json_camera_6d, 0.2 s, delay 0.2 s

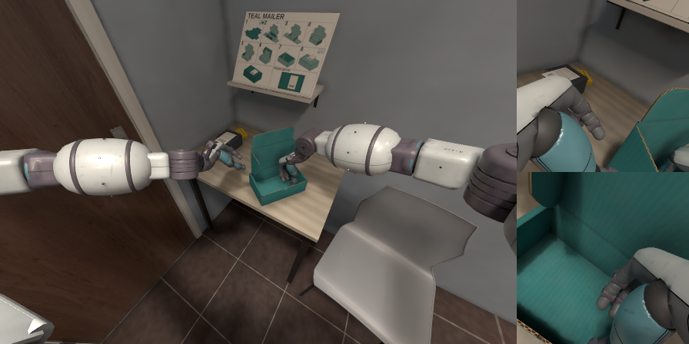R 145 43 820, 12 86 49, -46 -39 80, 39, tips 21 29 153, 30 90 155, 6 87 155. L -77 -43 712, 74 32 60, 28 66 -70, 25, tips 22 -26 154, 22 -90 155, 8 -54 93. Base. Head 18 44. Camera 1422, 0 -72 -69
{"right": {"position": [0.145, 0.043, 0.820], "rotation": [-0.877, 0.326, -0.352, -0.464, -0.389, 0.796], "gripper": 0.039, "thumb": [0.021, 0.029, 0.153], "index": [0.030, 0.090, 0.155], "middle": [0.006, 0.087, 0.155]}, "left": {"position": [-0.077, -0.043, 0.712], "rotation": [0.615, -0.682, -0.397, 0.283, 0.660, -0.696], "gripper": 0.025, "thumb": [0.022, -0.026, 0.154], "index": [0.022, -0.090, 0.155], "middle": [0.008, -0.054, 0.093]}, "base": [0.000, 0.000, 0.000], "head": [0.306, 0.764]}

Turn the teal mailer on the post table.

{"right": {"position": [0.167, 0.033, 0.761], "rotation": [-0.891, 0.298, -0.342, -0.453, -0.549, 0.702], "gripper": 0.026, "thumb": [0.021, 0.035, 0.153], "index": [0.030, 0.081, 0.155], "middle": [0.006, 0.081, 0.155]}, "left": {"position": [-0.075, -0.008, 0.682], "rotation": [0.805, -0.532, -0.263, 0.261, 0.715, -0.648], "gripper": 0.025, "thumb": [0.021, -0.026, 0.154], "index": [0.022, -0.090, 0.155], "middle": [0.008, -0.054, 0.093]}, "base": [0.000, 0.000, -0.001], "head": [0.306, 0.764]}
